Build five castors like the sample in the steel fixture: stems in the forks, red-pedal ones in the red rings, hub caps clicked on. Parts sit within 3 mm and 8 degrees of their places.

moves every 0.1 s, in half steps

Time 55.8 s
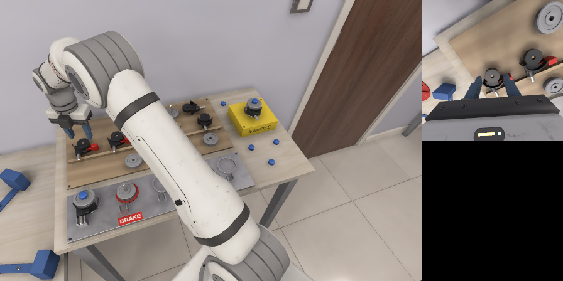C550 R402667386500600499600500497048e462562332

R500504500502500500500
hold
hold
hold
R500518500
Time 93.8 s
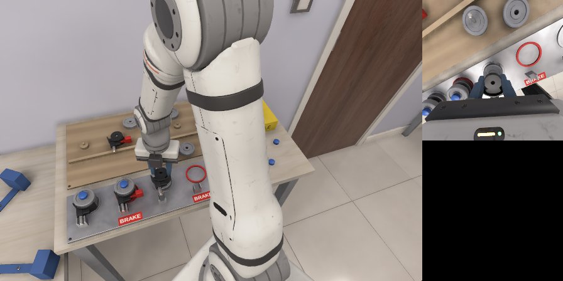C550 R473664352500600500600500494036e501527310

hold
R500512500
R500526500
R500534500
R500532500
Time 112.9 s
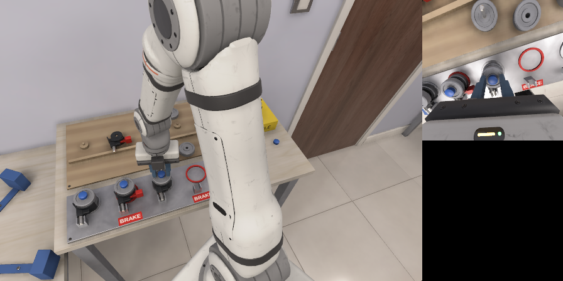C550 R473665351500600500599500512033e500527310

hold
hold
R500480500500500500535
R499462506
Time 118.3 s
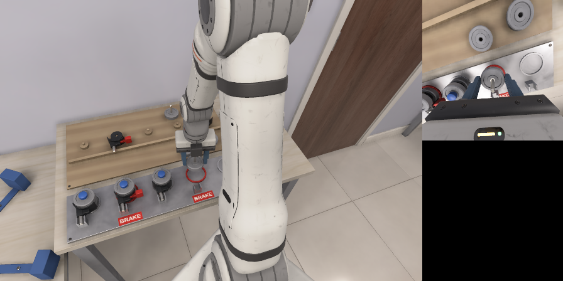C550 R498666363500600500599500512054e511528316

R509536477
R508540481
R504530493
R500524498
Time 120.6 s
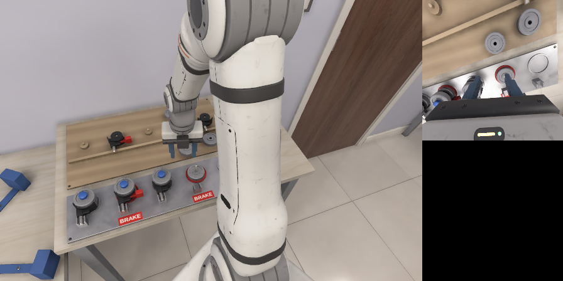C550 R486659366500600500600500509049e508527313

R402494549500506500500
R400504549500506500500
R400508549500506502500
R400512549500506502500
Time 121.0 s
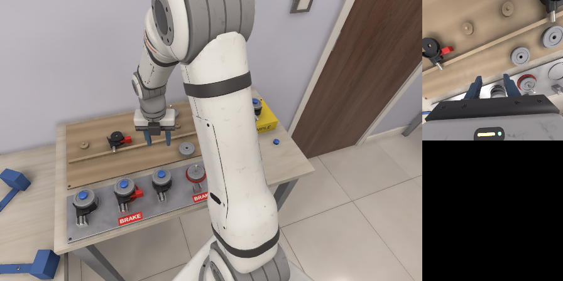C550 R466659376501600500600499504048e498532321

R402512549500506502500
R402512549502506500500
R402512549502506500500
R400516549502506502500
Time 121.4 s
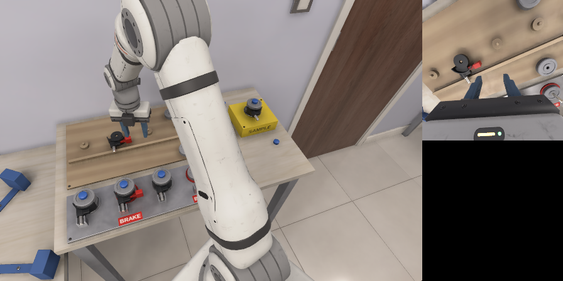C550 R447661387501600500600499500048e486541329

R404518548500506502500
R418520540
R436520532500504500500
R461518519
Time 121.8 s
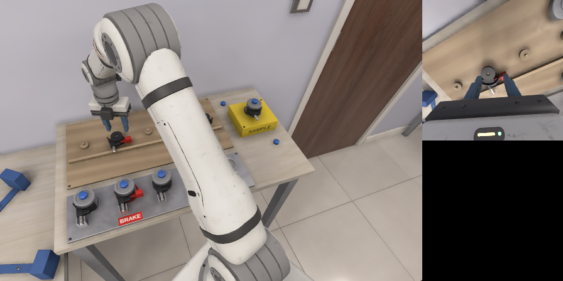C550 R431665394500600499600500497048e476552336

R484514509
R498508502
hold
R500500500
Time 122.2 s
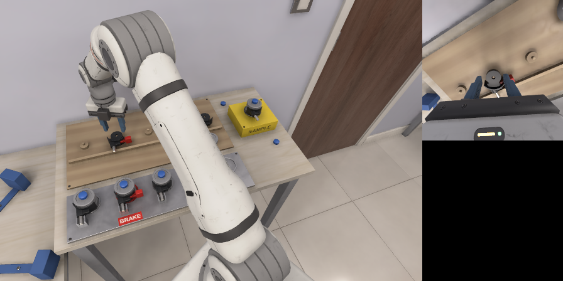C550 R428668396500600500600500496048e475555337

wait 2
R502512498
R505524497
R503530496
R500526498
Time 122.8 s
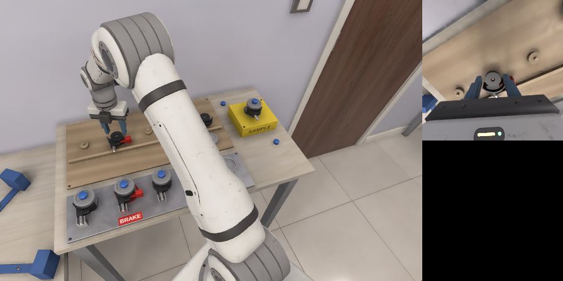C550 R428671396500600500600500496048e474556338

R500520500
R500512500
hold
R500500500
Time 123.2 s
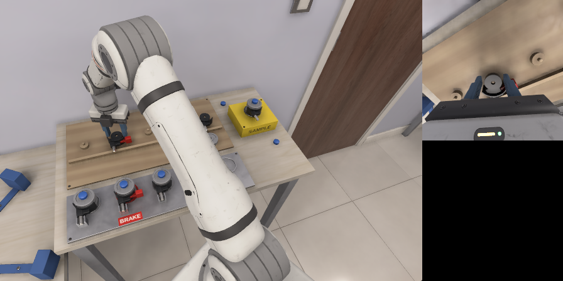C550 R428674396500600500600500496048e473558339

R500500500500500500477
hold
hold
hold
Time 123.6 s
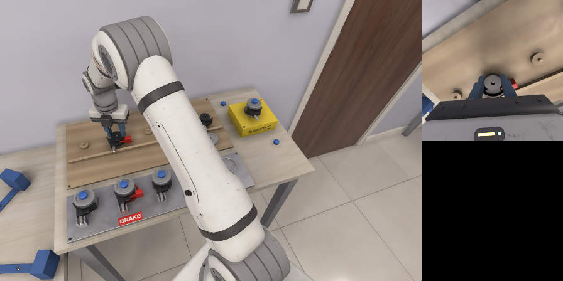C550 R428674396500600500600500496036e473558339

hold
hold
R502476500502500500490
R507456497
R536448483
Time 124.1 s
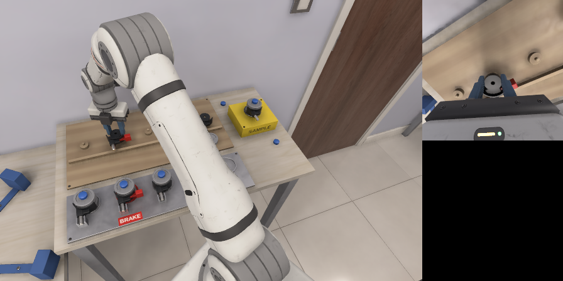C550 R428670396500600500600500496036e474555337

R570460466
R595470456498500500500
R602476452
R604480450
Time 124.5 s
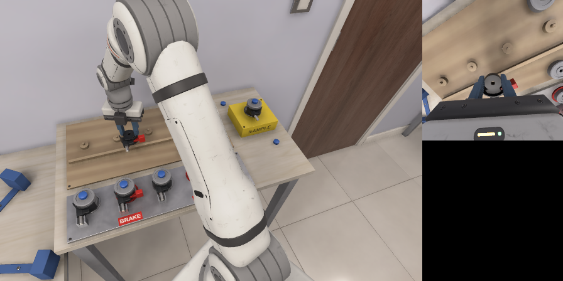C550 R445664388500600500600500496036e485543330

R604482450
R604484450500502500500
R604484450
R604484450
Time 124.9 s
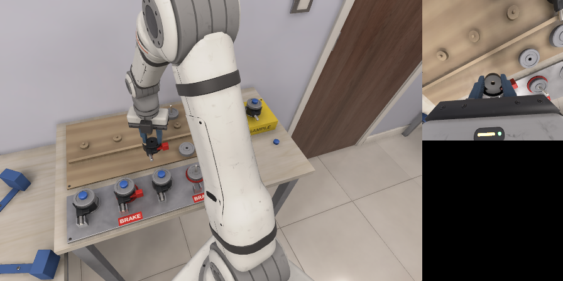C550 R466660378499600500600501495036e497533322

R604486450
R604490450498502498500
R602492452
R595496456
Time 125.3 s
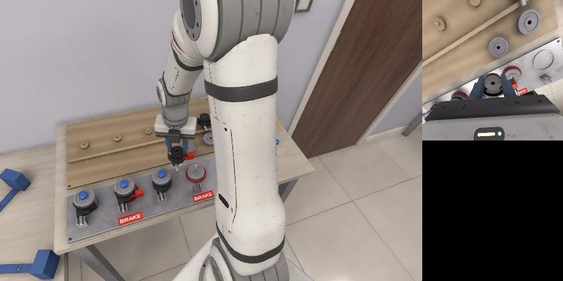C550 R486658367500600500600500494036e508527313

R581504464
R556514475
R530520486
R511520494
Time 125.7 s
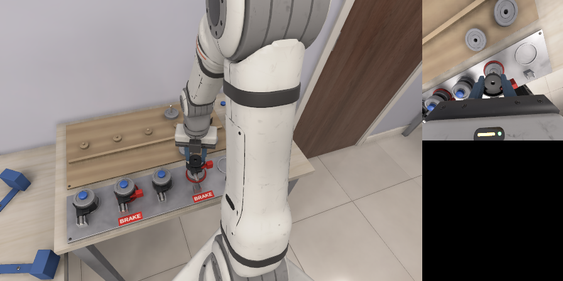C550 R499660362500600500600500494036e513525310

R502518498
R502516500
R500514500
R500508500
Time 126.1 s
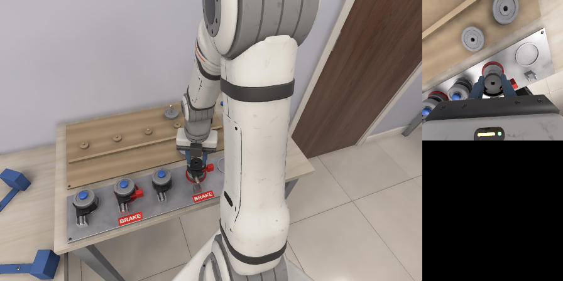C550 R499664361500600500600500494036e513526313

hold
R500500500
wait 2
R500512500
R500526500
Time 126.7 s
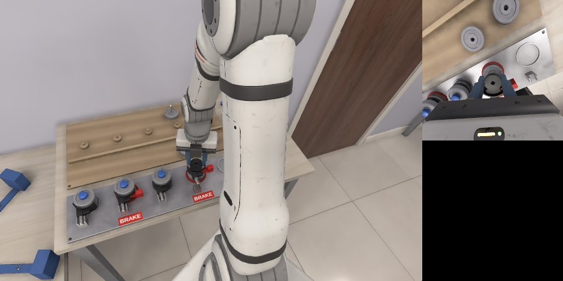C550 R499665361500600500600500494036e512527315

R500534500
R500532500
R500524498
R500518500
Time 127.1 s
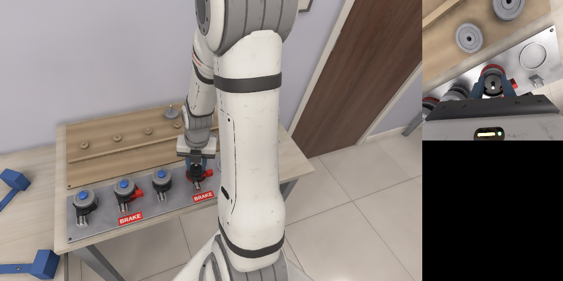C550 R499671361500600500600500494036e510530321

hold
R500502500
hold
hold
R500502500500500502512
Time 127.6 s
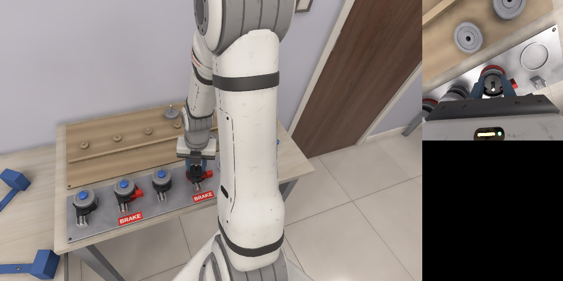C550 R499672361500600500600500494036e510530321

hold
hold
hold
hold
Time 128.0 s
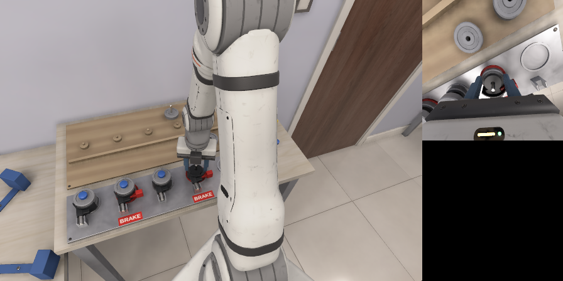C550 R499673361500600500600500494048e510530322

hold
hold
hold
R500478500
R499460506500498500520
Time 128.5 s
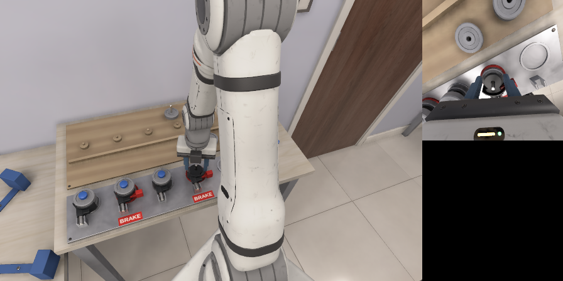C550 R499670362500600500600500494048e511530321

R487454534500492500500
R474466566500486500500
R464480593500482498500
R462496594500480500500
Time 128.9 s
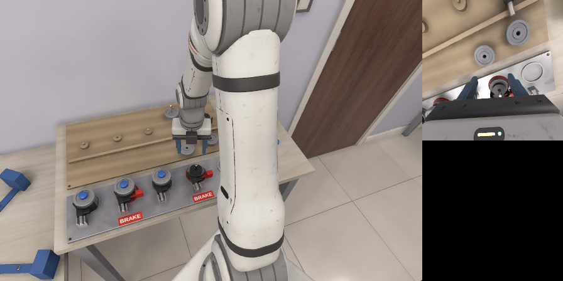C550 R494664375500600500600500504068e510530320

R470516576500484500500
R479532553500488500500
R488532526
R496522509
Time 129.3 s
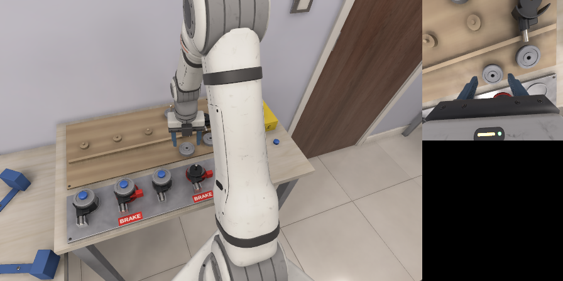C550 R490669385500600499599500511068e506536331

hold
hold
R500500500
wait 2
R500516500
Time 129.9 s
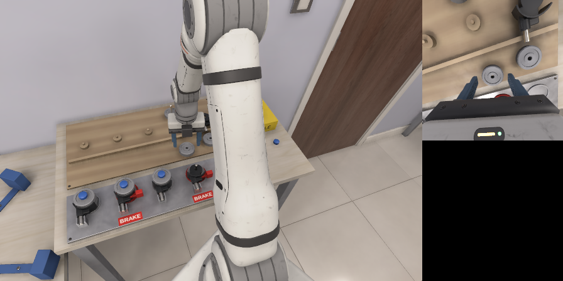C550 R490670385500600500599500511068e506537331

R500530500
R500532500
R500520500
R500510498
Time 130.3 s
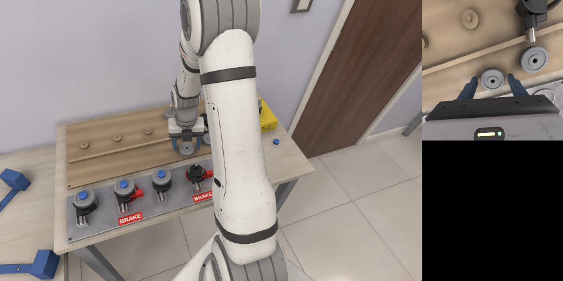C550 R490676385500600500599500511068e505539335

hold
hold
R500498500500500500476
hold
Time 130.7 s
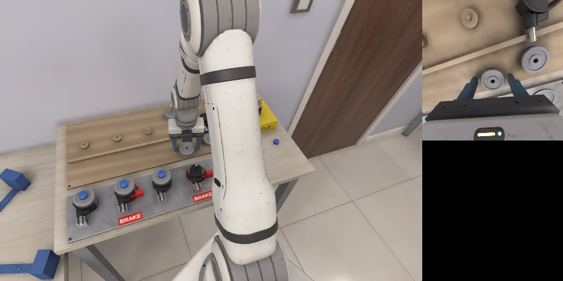C550 R490676385500600500599500511067e505539335

hold
hold
hold
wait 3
R500480498
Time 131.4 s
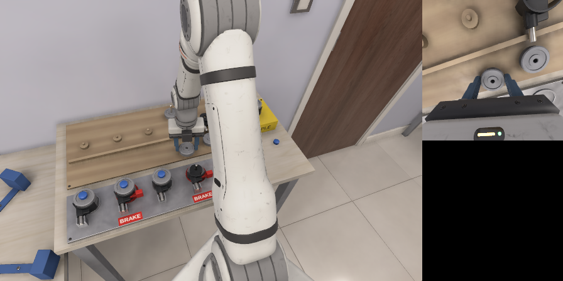C550 R490676385500600500599500511054e505539335

R504458493
R509438475
R518432455
R526438432
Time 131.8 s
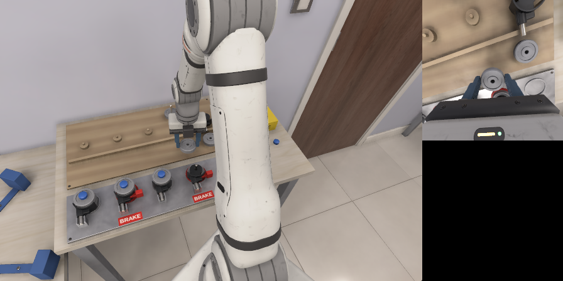C550 R492665380500600500599500511054e508533326

R531452419
R532470417
R528484426
R519500449
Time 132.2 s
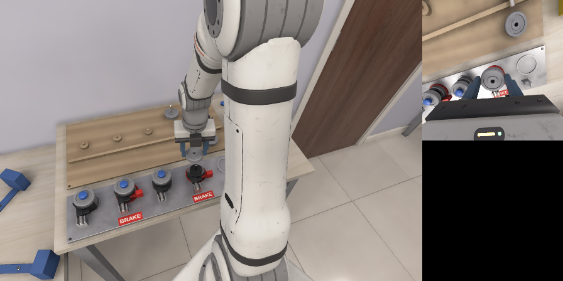C550 R498658364500600500599500511054e513525310

R510512471
R504518489
R501518496
R500516500
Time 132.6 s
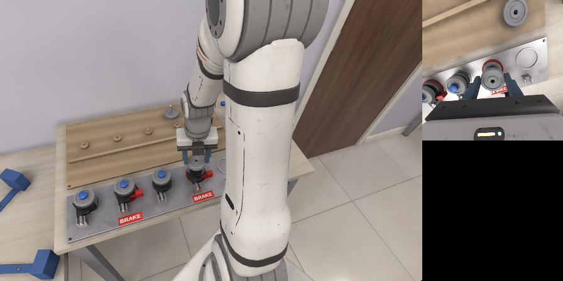C550 R499661360500600500599500511054e513525310

R500514500
R500510500
hold
hold
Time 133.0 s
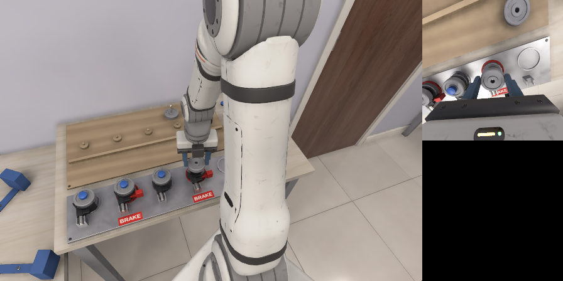C550 R499663360500600500599500511054e513526312

hold
R500512500
R500526500
R500530500
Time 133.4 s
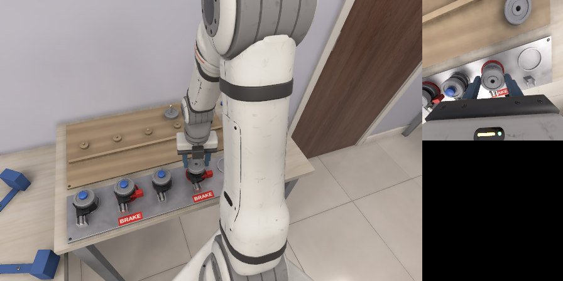C550 R499666360500600500599500511054e512527315

R500520500
R500508500
hold
hold
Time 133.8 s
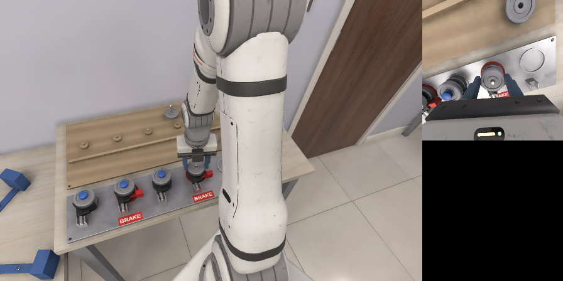C550 R499668360500600500599500511054e511528317

R500502500500500500512
hold
hold
hold
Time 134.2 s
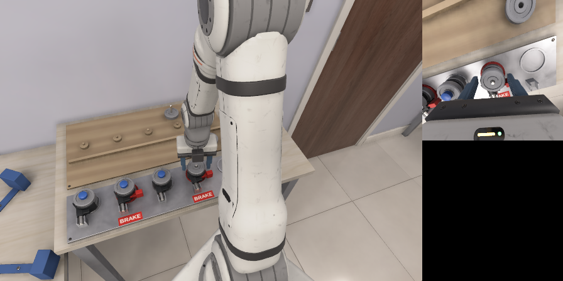C550 R499669360500600500599500511066e511528317

hold
hold
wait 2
R502478500500500500467
R507456504
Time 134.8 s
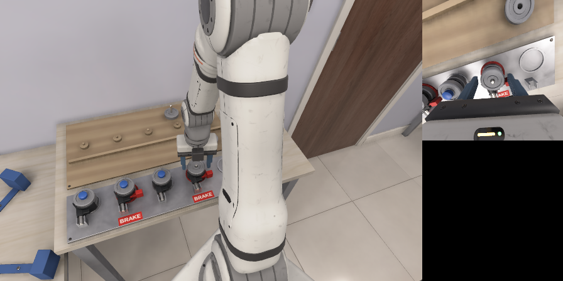C550 R499666361500600500599500511062e512527316

R529440516
R555444530
R579468543
R594496550
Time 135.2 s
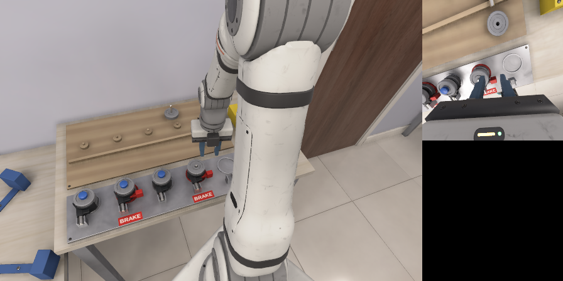C550 R511657367500600500599500511033e518524309

R600516551
R601522554
R601522554
R601522554
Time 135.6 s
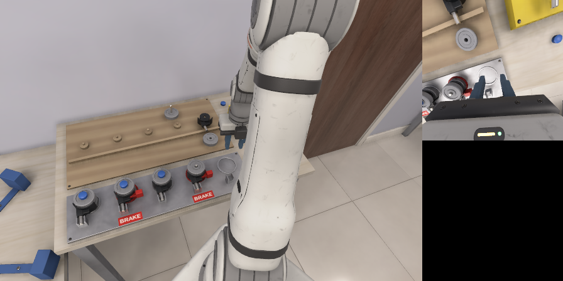C550 R532661377500600500599501511033e526528319

R601522554
R601522554
R601522556
R601524556
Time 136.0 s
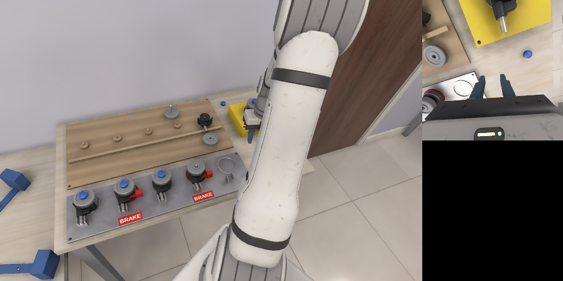C550 R552665388500600500599500511033e535534329

R599526553
R598526551
R583526544
R564526536
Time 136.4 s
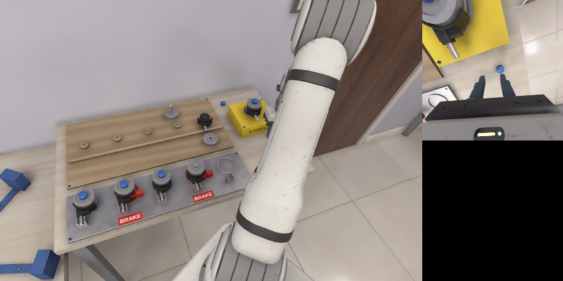C550 R570670397500600500599500511033e546542337

R538522522
R516518510
R504510501
R500504500
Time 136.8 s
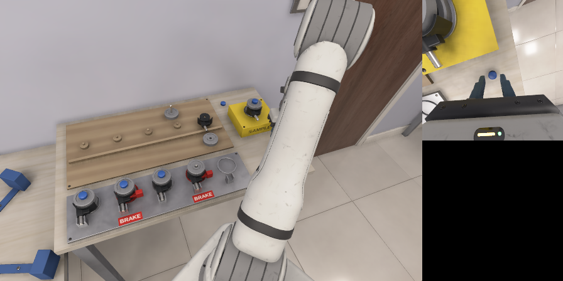C550 R574673399500600500599500511033e549546341

hold
hold
R500516500
R500532500
R500534500
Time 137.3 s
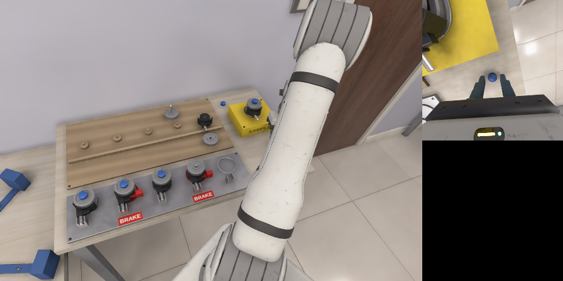C550 R574678399500600500599500511033e550548342

R500522500
hold
hold
R500500500
R498500500500500500477
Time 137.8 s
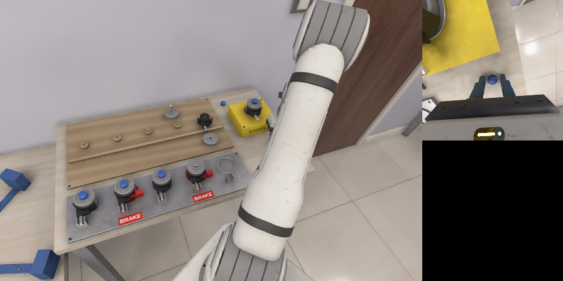C550 R574679399500600500599500511033e550549344

hold
R500500500
hold
hold
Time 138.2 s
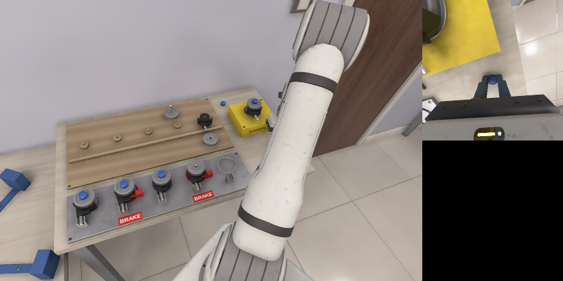C550 R574679399500600500599500511021e550549344

hold
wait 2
R498478500
R495456497
R476434487
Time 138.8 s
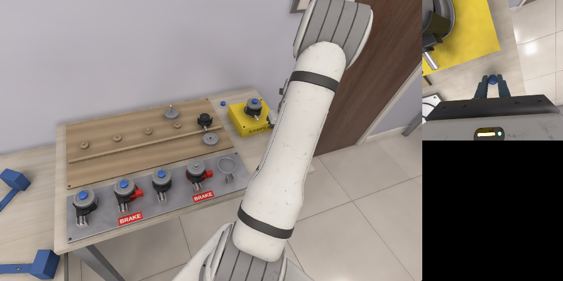C550 R573675399500600500599500511021e549547342

R454432474
R430444463
R414466454
R405482448
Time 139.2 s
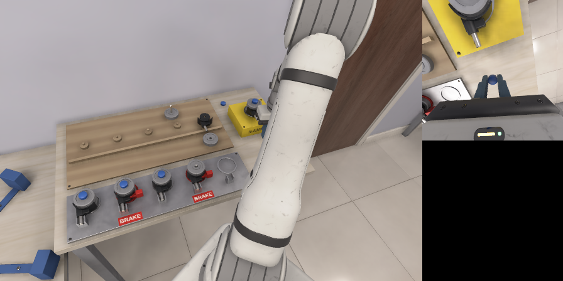C550 R561664392501600500599499511021e541537332

R403488447
R403488447
R402490449
R402490449
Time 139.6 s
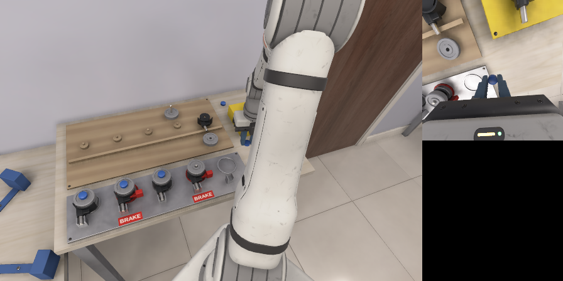C550 R538662381501600500599499511021e531531324

R402490449
R403490447
R403490447
R403492447
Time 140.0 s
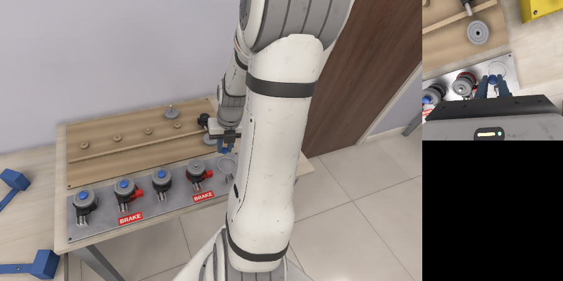C550 R521660372501600500599499511021e522527316

R404492450
R412496453
R425502460
R446510473
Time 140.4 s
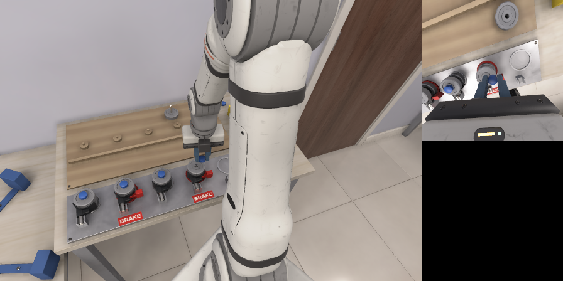C550 R502660361501600500599499511021e515524310

R468514485
R487518495
R496518499
R498516500
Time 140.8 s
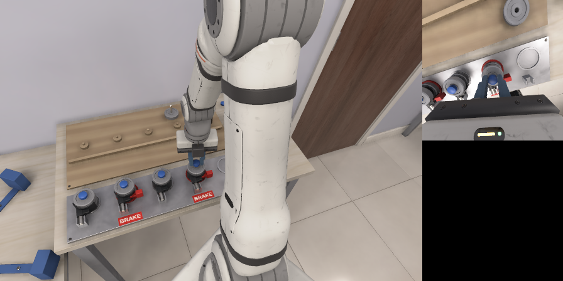C550 R499663360500600500599500511021e513525312

R500514500
R500508500
hold
R500500500
hold
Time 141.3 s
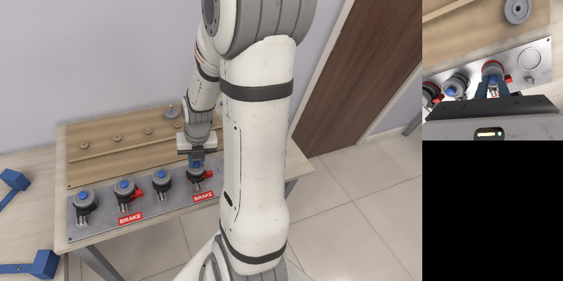C550 R499665360500600500599500511021e512526314

hold
R500504500
R500510500
R500514500
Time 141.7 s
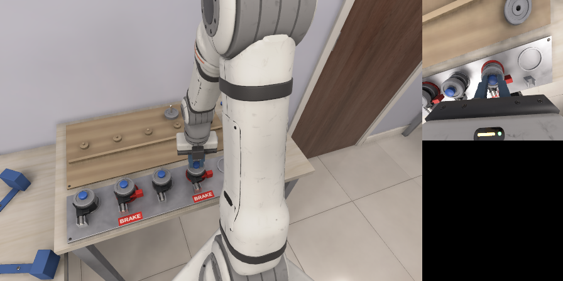C550 R499665360500600500599500511021e512526314

R500518500
R500518500
R500516500
R500508500
